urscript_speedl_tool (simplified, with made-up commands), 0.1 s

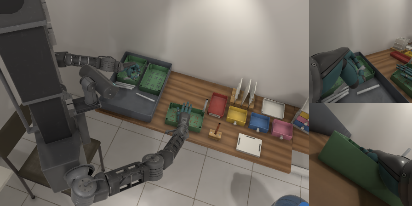R 274 1523 1064, 16 85 50, 20 -52 83, 30, tips 56 104 74, 27 143 97, 4 155 100, -18 144 98. L -15 1306 1211, 55 81 -18, -47 13 -87, 0, tips 20 -35 106, 19 -55 108, 6 -45 62, -11 -43 56. Base. Camera 1500, 5 79 61, 100 -6 0

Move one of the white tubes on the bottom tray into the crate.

right: speedl(in_tool([0.000, 0.000, 0.000, 0.00, 0.00, 0.00]), a=5)
right: rq_move(215)
right: set_thumb([0.000, 0.000, 0.000])
right: set_index([0.000, 0.000, 0.000])
right: set_middle([0.000, 0.000, 0.000])
right: set_ring([0.000, 0.000, 0.000])
left: speedl(in_tool([-0.101, 0.008, 0.054, 0.33, -0.63, -0.09]), a=5)
left: rq_move(255)
left: set_thumb([0.000, 0.000, 0.000])
left: set_index([0.000, 0.000, 0.000])
left: set_middle([0.000, 0.000, 0.000])
left: set_ring([0.000, 0.000, 0.000])
set_base([0.000, 0.000, 0.00])
